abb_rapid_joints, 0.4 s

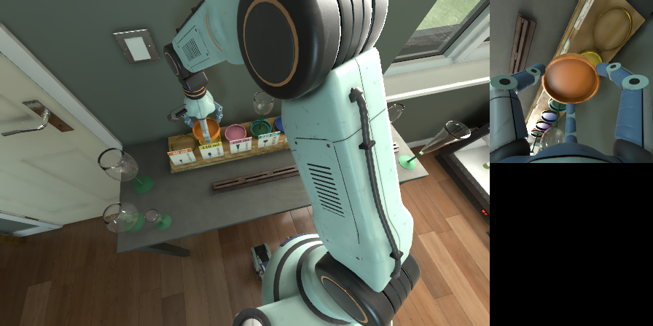R joints -25 30 91 -4 54 27, 475 224 181, -2 0 -100, 100 0 -2, 85, tips 0 -51 146, 44 24 146, -44 24 147. Torso joints 286. Base. Head -14 62. Camera 34 195 717, 45 -11 -88, -24 -97 0
MoveAbsJ [-24.9,29.7,91.2,-3.6,53.5,27.1], vmax, fine, tool0;
g_MoveTo 85.0;
Set_thumb [0.0,-51.1,146.5];
Set_index [44.1,24.0,146.4];
Set_middle [-44.2,23.8,146.5];
Set_torso [285.8];
Set_base [0.0,0.0,0.0];
Set_head [-13.8,62.2];

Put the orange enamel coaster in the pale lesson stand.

MoveAbsJ [-29.9,42.9,72.0,-3.7,59.4,31.8], vmax, fine, tool0;
g_MoveTo 70.2;
Set_thumb [0.0,-37.7,144.9];
Set_index [21.3,13.7,142.4];
Set_middle [-21.3,13.5,142.5];
Set_head [-13.6,62.2];
